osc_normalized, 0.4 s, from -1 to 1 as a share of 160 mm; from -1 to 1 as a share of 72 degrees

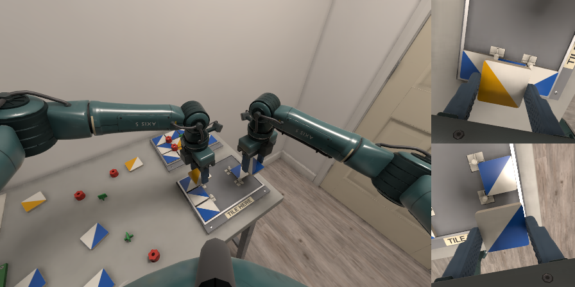R 510 -121 119, 0 0 -100, 56 -83 0, 55. L 477 50 114, 0 0 -100, -82 -57 0, 55. Base. Head 0 42. Camera 113 0 571, 74 0 -67, 0 -100 0

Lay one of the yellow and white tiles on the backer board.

[-0.019, -0.043, -0.235, 0.000, 0.000, 0.000, 0.18, 0.000, 0.000, 0.000, 0.000, 0.000, 0.000, 0.18, 0.000, 0.000, 0.000, 0.000, 0.000]
